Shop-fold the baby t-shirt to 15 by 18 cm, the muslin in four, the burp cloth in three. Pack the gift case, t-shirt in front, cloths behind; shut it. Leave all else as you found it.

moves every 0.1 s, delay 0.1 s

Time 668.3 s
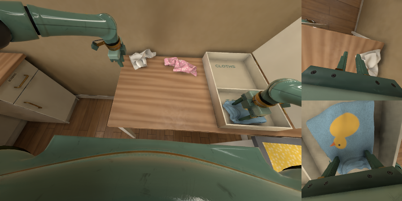C563 R617629297500600501503501400078e638540236 L459608364501598518506482598026e408529308 E503564

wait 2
R500503500499500500504
R500503501499500500508
R500503502
R500503502500500500505
R500503502
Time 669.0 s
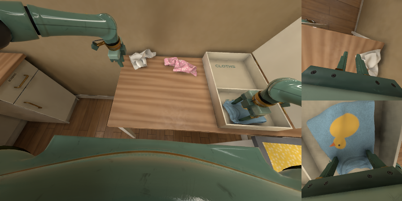C563 R617629298500600501503501400089e638541237 L459608364501598518506482598026e408529308 E503564

R500502502500500501505
R500502503
R500502503
hold
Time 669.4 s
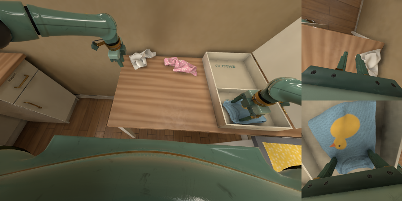C563 R617629299499600501503501400094e638541237 L459608364501598518506482598026e408529308 E503564

hold
hold
hold
R500495501
R500488501
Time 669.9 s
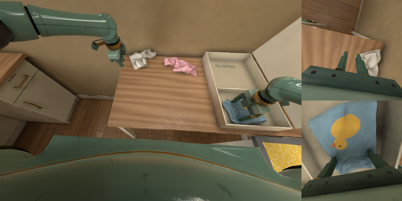C563 R617629299499600500503500400094e638541237 L459608364501598518506482598026e408529308 E503564

R500483501
R499481500
R491475501500502500500
R482470504500503500500
